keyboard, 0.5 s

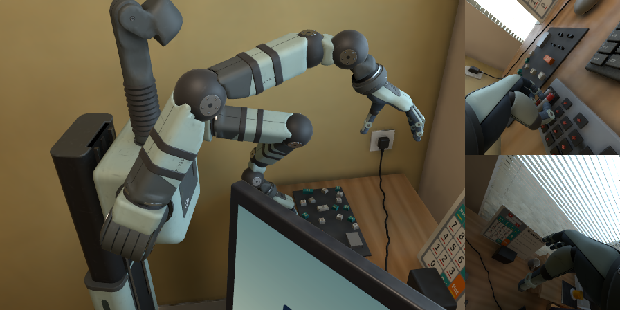R 291 501 801, 0 100 0, 99 0 -16, 81, tips 13 -10 103, 18 89 104, 3 90 105, -11 90 102. L 114 1044 1141, 1 100 -1, -100 1 -4, 4, tips 15 -26 91, 15 -48 91, 5 -38 53, -8 -36 47. Base. Camera 1065, -3 56 83, 100 6 0

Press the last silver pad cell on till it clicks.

L> r6 w1 x4 thumb 0 -9 0 index 2 8 0 middle 0 1 9 ring 0 2 8
